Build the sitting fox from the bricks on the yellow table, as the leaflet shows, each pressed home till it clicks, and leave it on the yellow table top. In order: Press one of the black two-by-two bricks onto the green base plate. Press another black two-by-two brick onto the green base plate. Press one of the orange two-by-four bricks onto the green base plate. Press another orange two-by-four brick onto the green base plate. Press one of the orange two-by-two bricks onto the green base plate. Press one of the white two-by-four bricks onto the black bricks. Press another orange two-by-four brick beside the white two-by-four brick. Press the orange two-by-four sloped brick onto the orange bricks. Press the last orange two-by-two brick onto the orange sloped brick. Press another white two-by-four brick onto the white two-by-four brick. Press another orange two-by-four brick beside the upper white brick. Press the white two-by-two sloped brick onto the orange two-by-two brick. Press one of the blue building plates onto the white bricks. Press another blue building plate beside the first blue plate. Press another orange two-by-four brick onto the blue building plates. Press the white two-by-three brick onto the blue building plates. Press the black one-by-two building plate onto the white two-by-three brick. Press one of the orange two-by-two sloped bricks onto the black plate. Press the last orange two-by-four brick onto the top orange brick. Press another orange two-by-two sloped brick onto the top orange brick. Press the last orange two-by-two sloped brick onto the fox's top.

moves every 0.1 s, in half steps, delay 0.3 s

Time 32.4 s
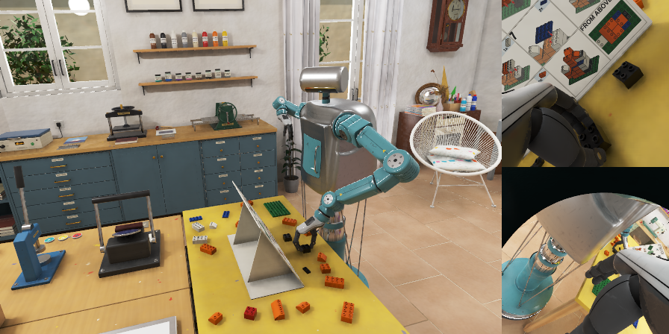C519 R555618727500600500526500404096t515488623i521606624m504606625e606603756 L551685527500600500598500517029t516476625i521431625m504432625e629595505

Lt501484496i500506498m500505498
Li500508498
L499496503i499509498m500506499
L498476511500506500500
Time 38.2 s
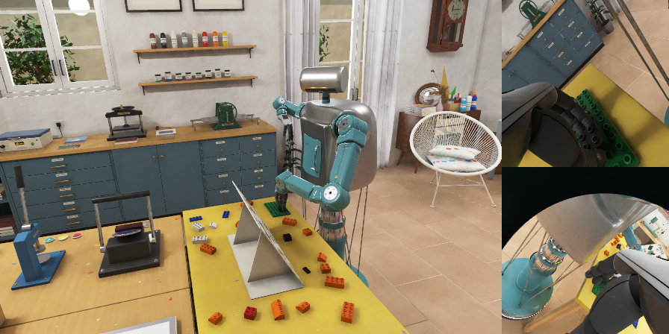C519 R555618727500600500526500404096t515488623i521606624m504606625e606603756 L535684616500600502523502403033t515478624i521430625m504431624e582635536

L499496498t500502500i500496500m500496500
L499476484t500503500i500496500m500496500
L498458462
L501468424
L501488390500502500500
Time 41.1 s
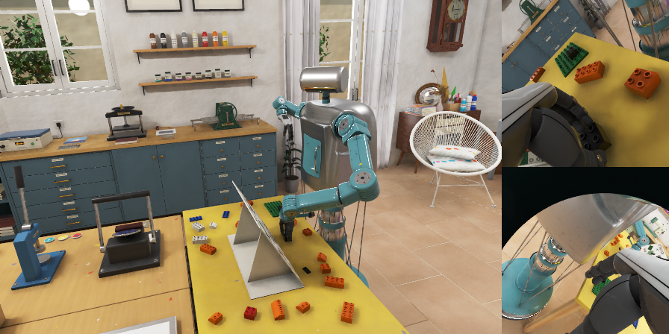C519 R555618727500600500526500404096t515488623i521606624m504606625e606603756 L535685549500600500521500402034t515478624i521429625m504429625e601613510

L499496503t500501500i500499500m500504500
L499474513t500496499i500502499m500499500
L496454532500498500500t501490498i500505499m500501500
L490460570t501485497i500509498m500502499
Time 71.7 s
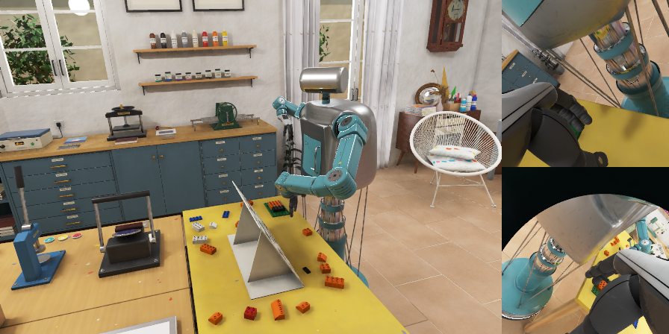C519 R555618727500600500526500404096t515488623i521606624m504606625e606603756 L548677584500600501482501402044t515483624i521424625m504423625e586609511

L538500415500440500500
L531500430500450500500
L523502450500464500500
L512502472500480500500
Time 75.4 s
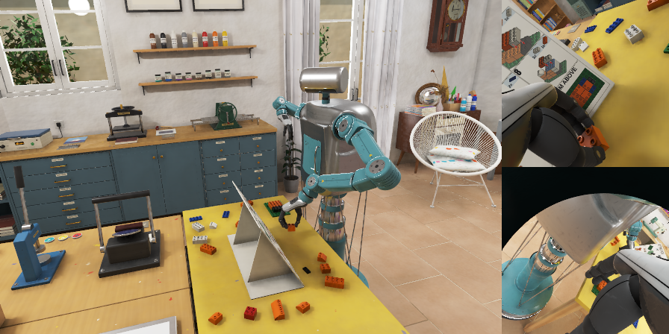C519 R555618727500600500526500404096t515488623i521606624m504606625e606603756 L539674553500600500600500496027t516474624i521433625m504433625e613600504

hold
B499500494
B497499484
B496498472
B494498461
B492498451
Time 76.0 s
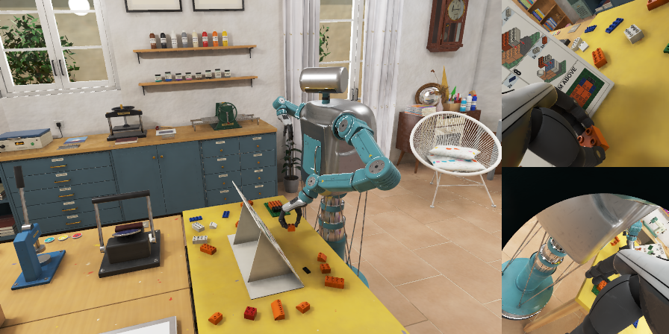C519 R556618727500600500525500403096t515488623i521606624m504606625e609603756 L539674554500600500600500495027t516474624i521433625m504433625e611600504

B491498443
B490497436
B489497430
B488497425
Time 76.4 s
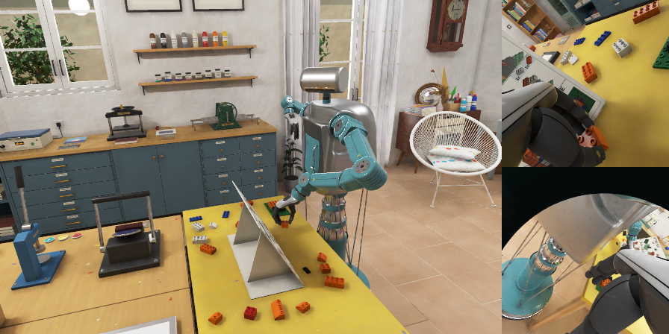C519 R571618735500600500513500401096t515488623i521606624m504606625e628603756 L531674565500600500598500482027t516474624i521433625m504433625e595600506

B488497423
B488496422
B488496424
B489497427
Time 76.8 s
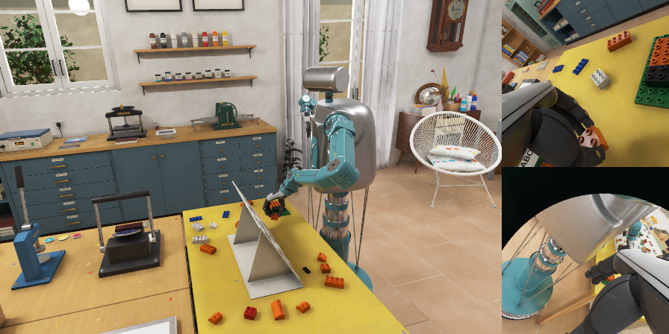C519 R597618742499600500491500400096t515488623i521606624m504606625e659603751 L522674585500600500592500461027t516474624i521433625m504433625e570600515

Lt500487497m501506498 B490497431
B490497437
B491498446
B493498455
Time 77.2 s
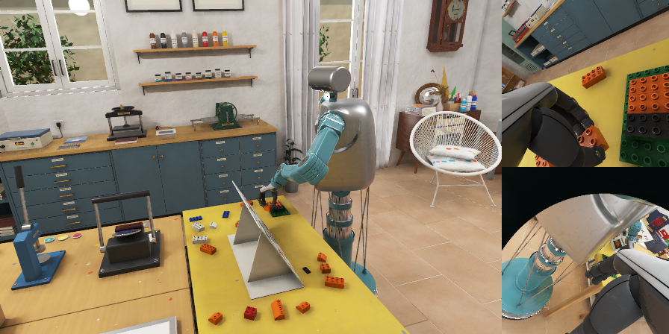C519 R626618744499600500468500405096t515488623i521606624m504606625e688603739 L517674608500600500581500441027t516474624i521433625m504433625e548600528

B495498465
B496499476
B498500487
hold
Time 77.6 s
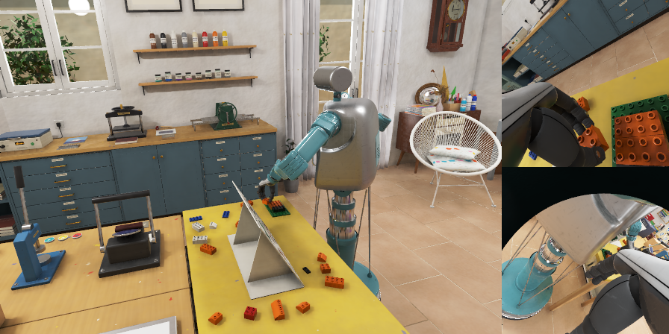C519 R646618741499600500454500411096t515488623i521606624m504606625e704603727 L516674624500600500571500429027t515474624i521433625m504433625e536600539

hold
hold
hold
hold
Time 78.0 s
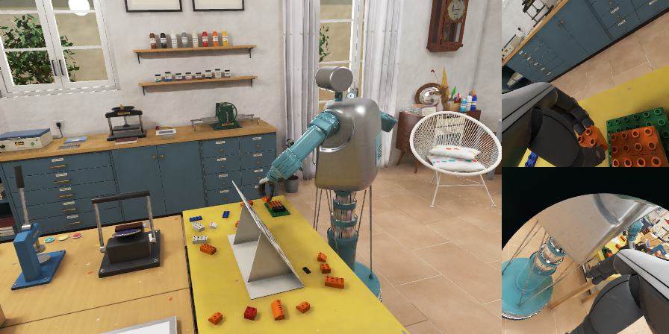C519 R650618740499600500451500413096t515488623i521606624m504606625e707603725 L516674628500600500568500427027t515474624i521433625m504433625e534600541

L505500507500480500500
L509500516500458500500
L514500523500442500500
L516500525500434500500
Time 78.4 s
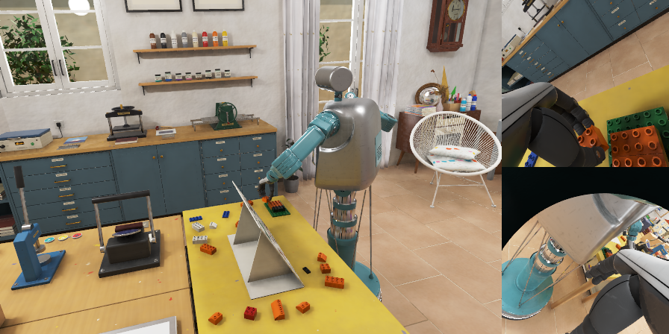C519 R650618740500600500451500413096t515488623i521606624m504606625e707603725 L516674628500600500569500428027t515474624i521433625m504433625e534602542

L517500528500428500500
L519500528500428500500
L520500526498428500500e516588592
L518502526498432500500e517576595
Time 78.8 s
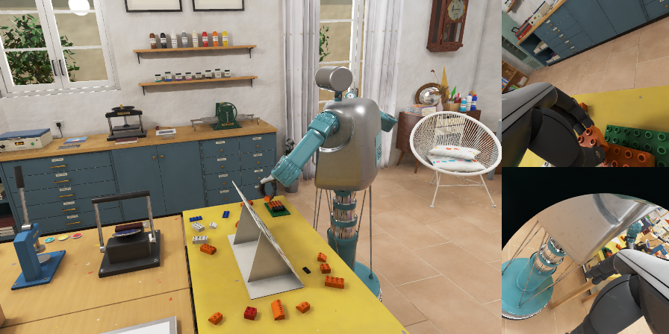C519 R650618740500600500451500413096t515488623i521606624m504606625e707603725 L519674633500600501593500463027t515474624i521433625m504433625e535619552

L514510523498444500500e520558579
L509516516498460500500
L505512507498480502500
hold
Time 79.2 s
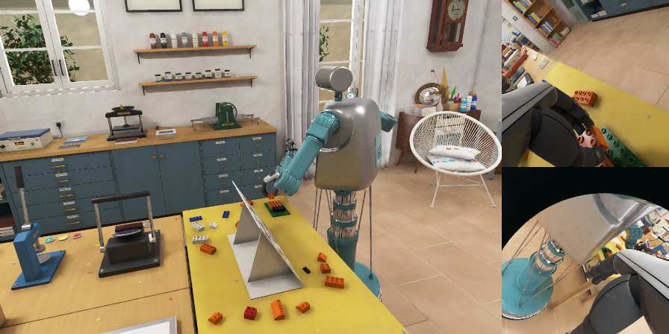C519 R650618740500600500451500413096t515488623i521606624m504606625e707603725 L523674638500600501599500512027t515474624i521433625m504433625e539634570

L500502500500500500500
hold
L500500500
L502502502
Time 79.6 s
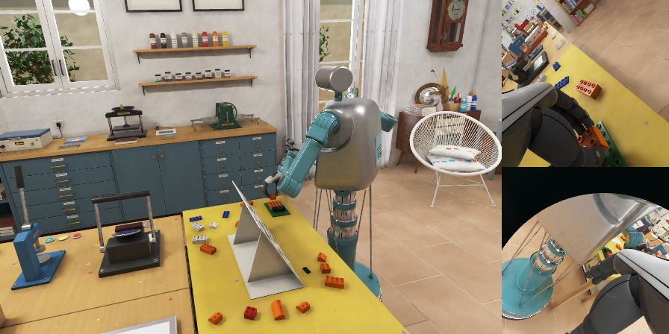C519 R650618740500600500451500413096t515488623i521606624m504606625e707603725 L524676639500600500597500525027t515474624i521433625m504433625e541637574

L501506504496502497500
L501512504
L500516502498502500500
L500520498
L502518498
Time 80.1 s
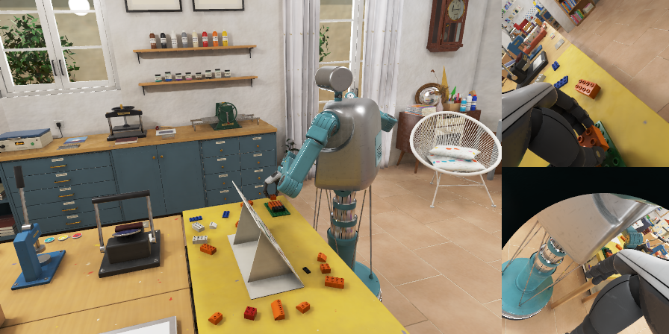C519 R650618740500600500451500413096t515488623i521606624m504606625e707603725 L524677640501600499597499524027t515474624i521433625m504433625e541637575

L502516498
L500510498
L498506498
L498506500
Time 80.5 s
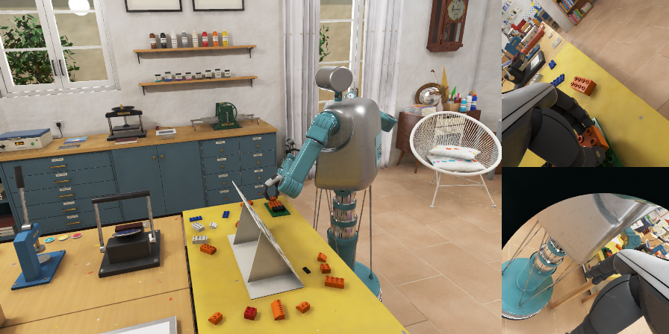C519 R650618740500600500451500413096t515488623i521606624m504606625e707603725 L524681640501600498597500524027t515474624i521433625m504433625e542638574

hold
hold
hold
L500500500
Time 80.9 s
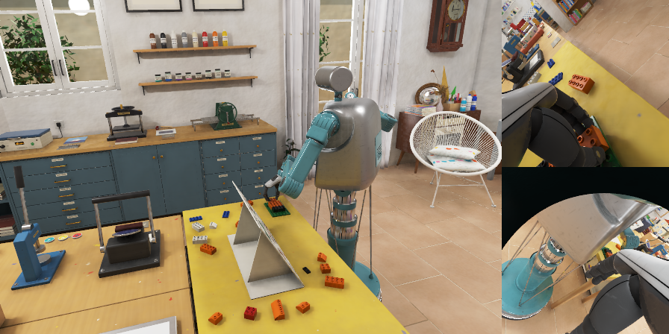C519 R650618740499600500451500413096t515488623i521606624m504606625e707603725 L524682640501600498597500524027t515475624i521433625m504433625e542638574

L500498500
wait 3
L498502500
L498504500
L500506498t502486497i500508498m500506498
hold
hold
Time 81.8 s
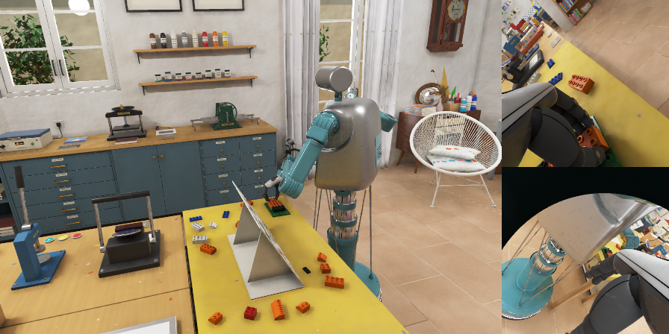C519 R650618740499600500451500413096t515488623i521606624m504606625e707603725 L524683640501600498597500524027t515475624i521433625m504433625e542638574

L500506500t502483496i500510498m500507498
L500510500t503475492i500515495m500509496
L500514498t503474491i499516495m500510496
L500516498t503473491i499516495m500510496
L500520498m500510497
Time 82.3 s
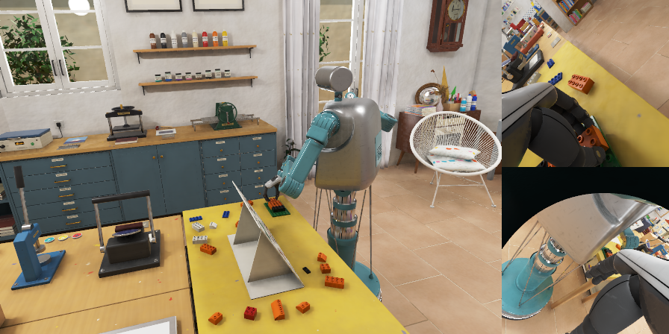C519 R650618740499600500451500413096t515488623i521606624m504606625e707603725 L524683640501600499597500524026t516475624i522434625m504433625e542638574

L502522498
L502522498
hold
hold
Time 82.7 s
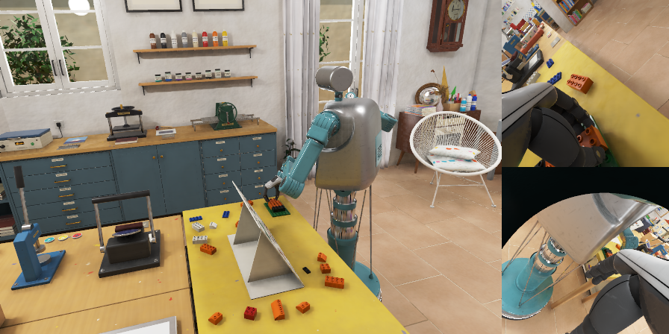C519 R650618740499600500451500413096t515488623i521606624m504606625e707603725 L524684640500600499597500524025t515474624i521434625m504434624e543638574

L500524498
L503526496
L503526496
hold
hold
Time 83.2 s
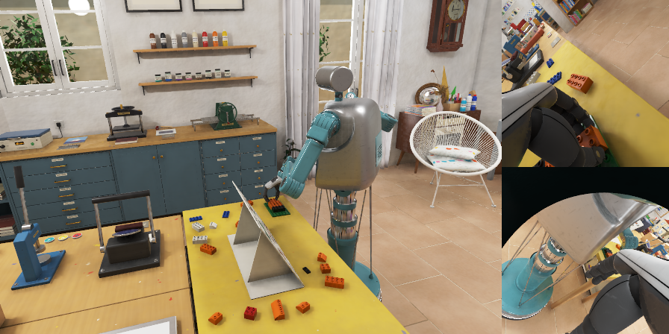C519 R650618740499600500451500413096t515488623i521606624m504606625e707603725 L524684640500600499597500524025t515475624i521434625m504434624e543638573

L502512498
L502500498t502479494i499512496m501507498
L502500498t500493498i500504499m500503499
Lt500501500i500499500m500500499
Lt500501500m500499500
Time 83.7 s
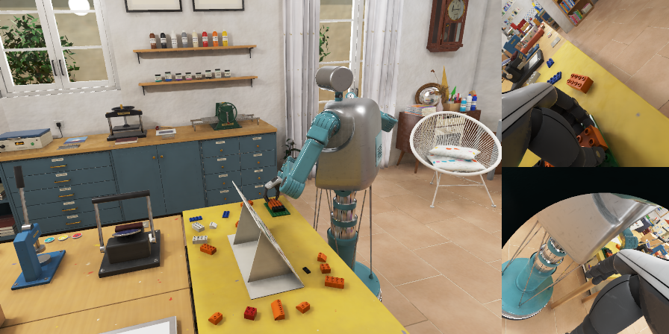C519 R650618740499600500451500413096t515488623i521606624m504606625e707603725 L524684640500600499597500524026t515475624i521434625m504434625e543638573

Lt500501500i500498500m500498500
Lt500502500i500498500m500498500
L500500500t500503500i500497500m500496500
Lt500503500m500497500
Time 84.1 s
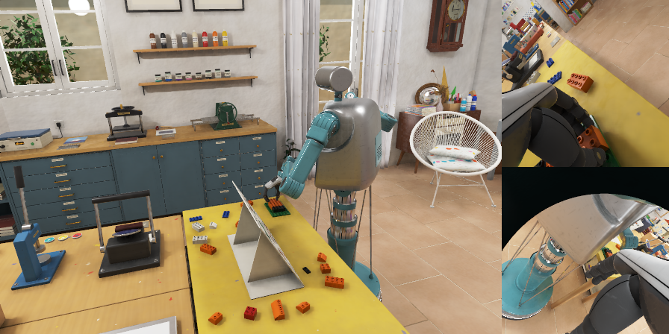C519 R650618740500600500451500413096t515488623i521606624m504606625e707603725 L524684639501600498597500524031t515477624i521432625m504432625e543638573

Lt500502500i500497500
Lm500498500
L498496500t500502500i500496500m500496500e490494498
L487476492t500503500i500496500m500496500
L469458480500496500500
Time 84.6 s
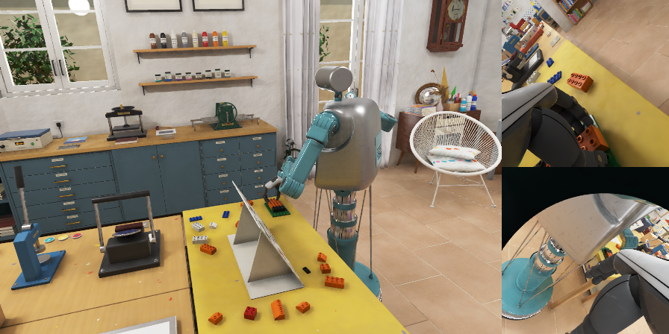C519 R650618740500600500451500413096t515488623i521606624m504606625e707603725 L524684639501600498597500524037t515480624i521428625m504428625e543638573

L436466460500490500500
L405486440500486500500
L389498429500482500500
L387500426500482500500e476450451
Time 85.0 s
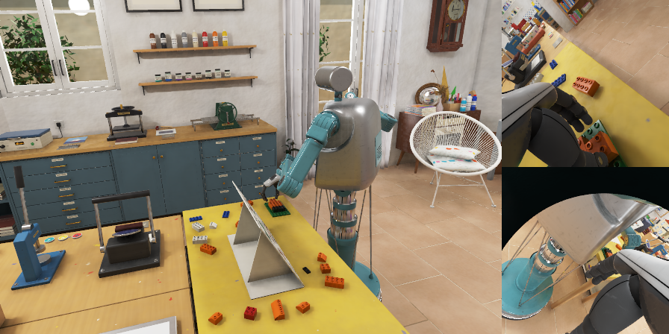C519 R650618740499600500451500413096t515488623i521606624m504606625e707603725 L520678636501600498597500525043t515482624i521424625m504424625e539634570

L387500426502482502500e477452457
L385500426502482502500e482458466
L387500426500484500500e486466479
L387498428500484502500e484470489
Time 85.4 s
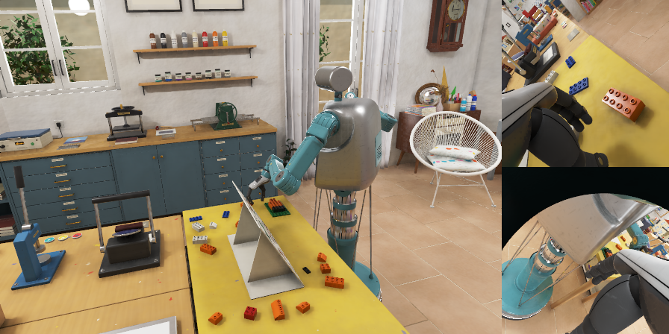C519 R650618740499600500451500413096t515488623i521606624m504606625e707603725 L497677622501600498593499537044t515483624i521424625m504424625e535624559

L387500428502482502500
L387500426502482502500
L387500426500482502500
L389500429500484502500
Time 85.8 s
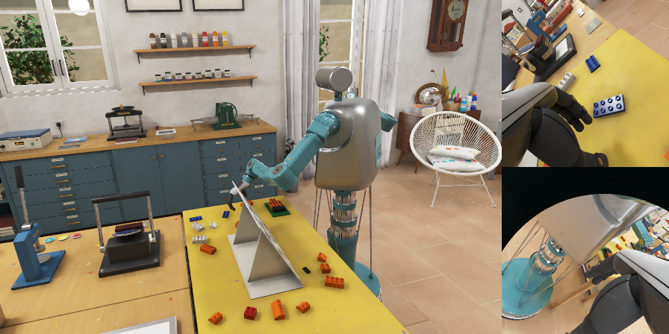C519 R650618740499600500451500413096t515488623i521606624m504606625e707603725 L473677607501600499587500549044t515483624i521424625m504424625e531618557

L389502431500484502500
L393502431500484502500
L409502443500486502500
L431500457500490502500
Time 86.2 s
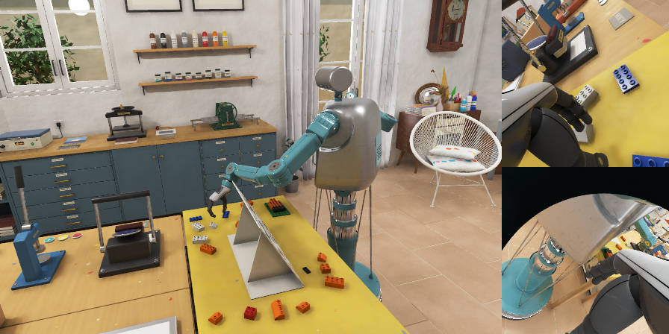C519 R650618740499600500451500413096t515488623i521606624m504606625e707603725 L449677591501600500581499559044t515483624i521424625m504424625e525616563

L461500479
L487500494498498502500
L500502502
hold
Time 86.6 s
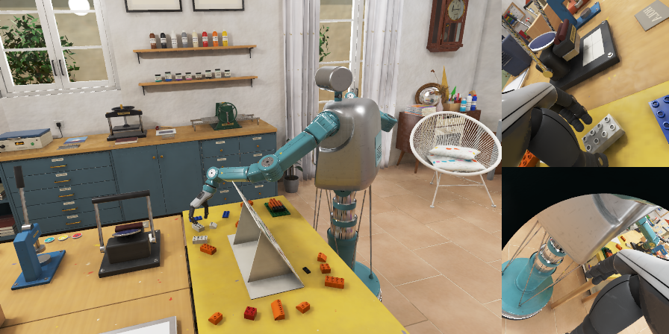C519 R650618740500600500451500413096t515488623i521606624m504606625e707603725 L432677580501600501575499567044t515483624i521424625m504424625e518613574

hold
L500518500
L500532500500500502500
L500536500
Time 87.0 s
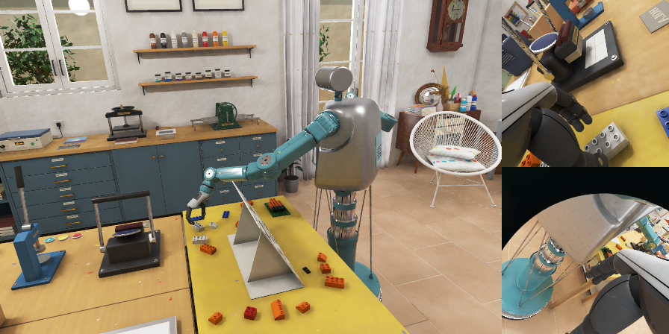C519 R650618740500600500451500413096t515488623i521606624m504606625e707603725 L431677579500600500574500567044t515483624i521424625m504424625e518613575

L500532500t500497500i500502500m500502500
L500520500t500495500i500504500m500504500
Lt500495500i500504500
Lt500496500i500504500m500504500
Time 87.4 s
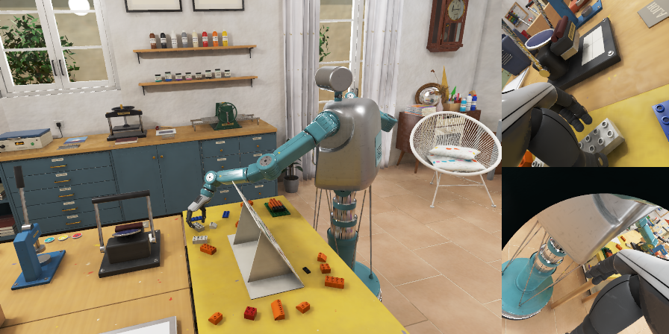C519 R650618740500600500451500413096t515488623i521606624m504606625e707603725 L431683579500600500574500567044t515483624i521424625m504424625e518615578

Lt500497500i500504500m500504500
Lt500497500i500504500
Lt500497500i500504500m500504500
Lt500496500i500504500m500504500
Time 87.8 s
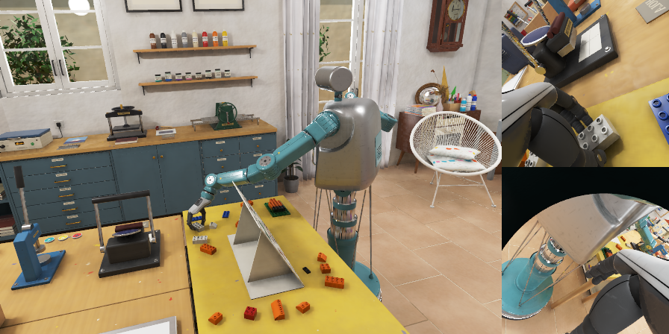C519 R650618740500600500451500413096t515488623i521606624m504606625e707603725 L431685579499600500574501567033t515477624i521429625m504429625e518616579

L502494500t500501500i500499500m500499500
L508470501500504500500t500495499i500502499m501500500
L517448505500512500500t501489497i499506498m501502499e514488435
L546456515500528500500t501485497i499509498m500504499e531488406
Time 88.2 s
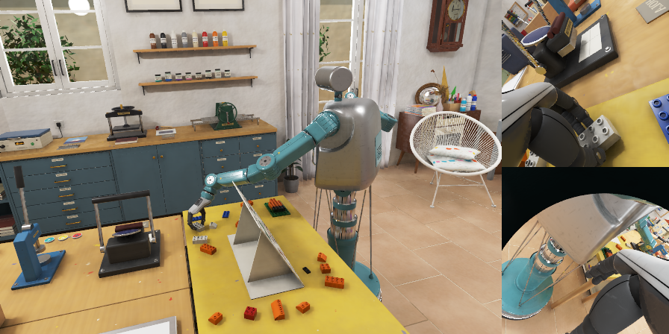C519 R650618740500600500451500413096t515488623i521606624m504606625e707603725 L431685579499600500574501567029t515476625i521432625m504432625e518616578

L575478526500544498500t501487497e548486393
L595494534500556498500i500509498m500505499e554476392
L605496538500564498500
L611498539500566498500
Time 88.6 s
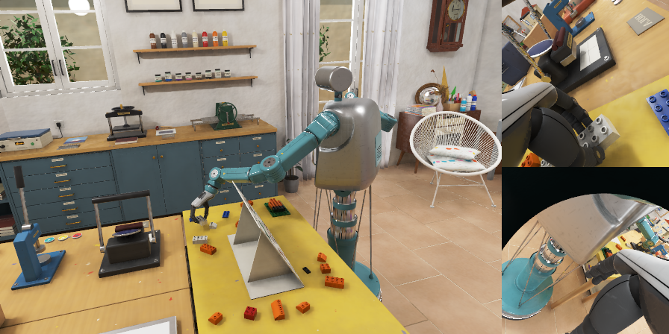C519 R650618740500600500451500413096t515488623i521606624m504606625e707603725 L440677582499600499585501552027t515474624i521432625m504431625e525613561

L612498541500566498500
L612498541501568496500
L612498541501568496500
L613498539503566496500
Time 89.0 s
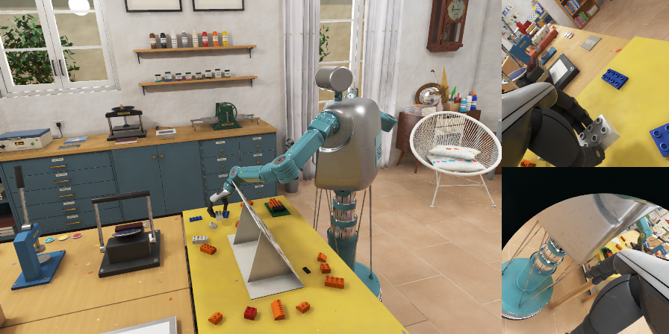C519 R650618740499600500451500413096t515488623i521606624m504606625e707603725 L462676590498600499600502509027t515474624i521432625m504432625e535603542

L613498539502566498500
L613498539500568498500
L610498541500568498500
L610498541501566496500
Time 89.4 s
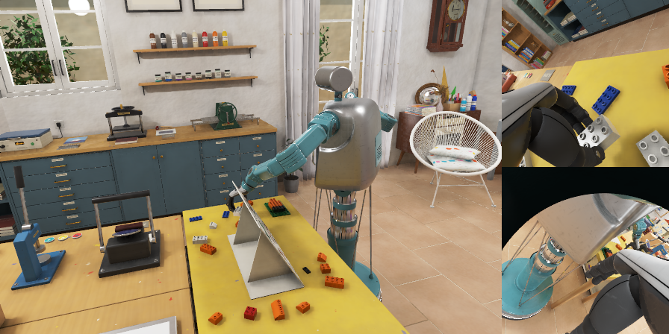C519 R650618740500600500451500413096t515488623i521606624m504606625e707603725 L488675600499600500590501456027t515474624i521432625m504432625e539590534

L611498539500566498500
L611498539500568498500
L611498539500568498500
L595502534502558498500
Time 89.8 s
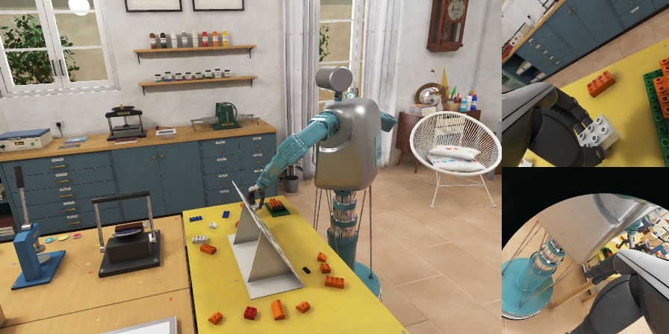C519 R650618740500600500451500413096t515488623i521606624m504606625e707603725 L509674607499600499564500423027t515474624i521432625m504432625e540583533

L571512525502542498500
L542514514500524498500
hold
hold
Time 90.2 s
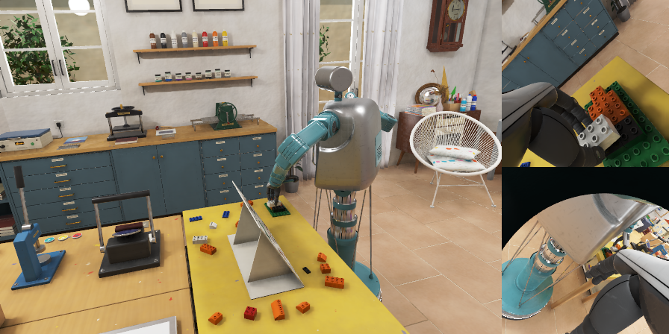C519 R650618740500600500451500413096t515488623i521606624m504606625e707603725 L529675615500600500526500404027t515474624i521432625m504432625e540585533

L500500500
hold
L500502500
L504506499501502504500
L507510497501502508500
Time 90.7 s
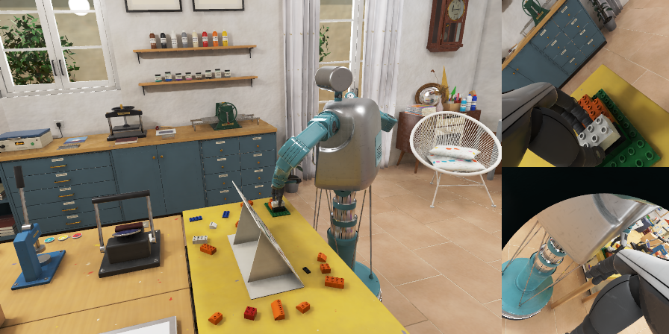C519 R650618740500600500451500413096t515488623i521606624m504606625e707603725 L530676615500600500525500403027t515474624i521432625m504432625e540586533

L506510499
L502508502
L500506502
L498504500
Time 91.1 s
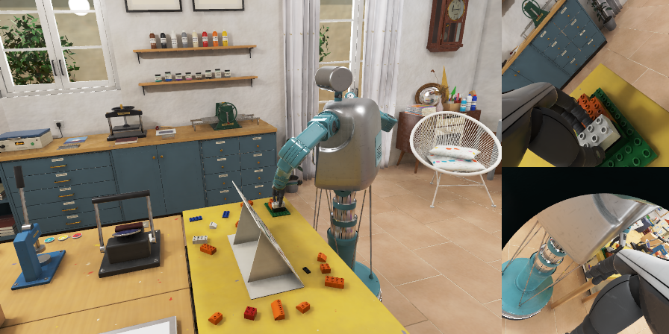C519 R650618740500600500451500413096t515488623i521606624m504606625e707603725 L531677615496600500524501403027t515474624i521432625m504432625e541587533

L498504500
hold
hold
L500502500
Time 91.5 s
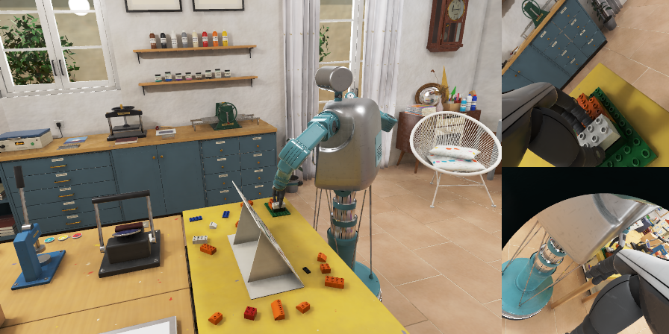C519 R650618740499600500451500413096t515488623i521606624m504606625e707603725 L531678615496600500524501403027t515474624i521433625m504432625e541588533

L500500500t501490498i500506499m500503499
Lt500497500i500502500m500501500
Lt500501500i500499500m500499500
L500500500t500501500i500499500m500499500
Lt500502500i500498500m500498500
Lt500502500i500498500m500497500
Lt500504500i500496500m500496500
Lm500496500
Li500497500
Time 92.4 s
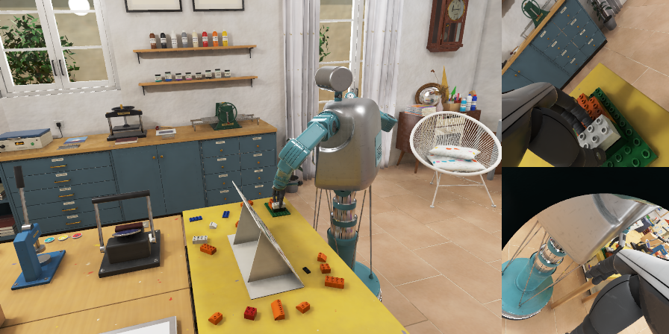C519 R650618740500600500451500413096t515488623i521606624m504606625e707603725 L531678615496600500524501403031t515477624i521431625m504430625e541588533

hold
hold
L500498500499500496500
L498496500499500492500
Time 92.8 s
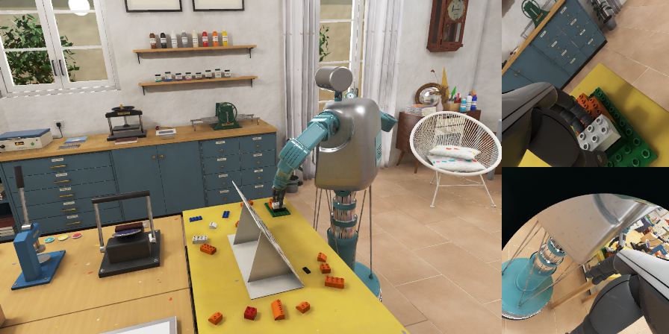C519 R650618740500600500451500413096t515488623i521606624m504606625e707603725 L531678615496600500524501403039t515480624i521426625m504426625e541588533

hold
hold
hold
L500498500t500495500i500505500m500505500
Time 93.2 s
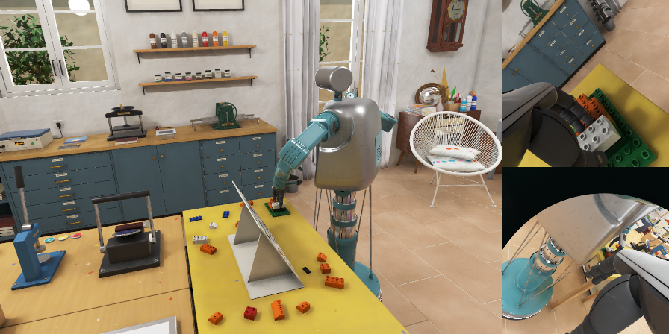C519 R650618740500600500451500413096t515488623i521606624m504606625e707603725 L531677615500600500524500403039t515480624i521426625m504426625e540587533

L500498500500498500500
Lt500495500i500505500m500505500
Lt500496500i500505500m500505500
Lt500501500i500505500m500505500
Lt500496499i500503499m500502499
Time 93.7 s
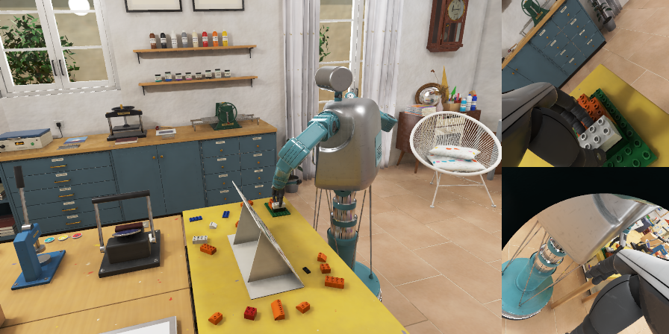C519 R650618740500600500451500413096t515488623i521606624m504606625e707603725 L531677615500600500525500403030t515476624i521431625m504430625e540587533

L500510498t501485496i499508497m500503498
L500518498t502474492i499513496m500506497
L500520500t503472491i499515495m500507497
L500522500498500500500
